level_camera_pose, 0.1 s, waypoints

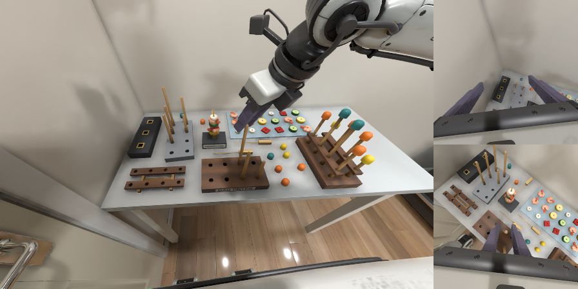R 75 251 307, -25 91 32, 80 0 60, 30. L -216 -24 441, -30 82 49, 85 0 52, 128. Camera 459, 0 74 68, 100 0 0
R519563327475591532580500560030 L446494360470582549585500552128

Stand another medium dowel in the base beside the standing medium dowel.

R516559328476592532580500560030
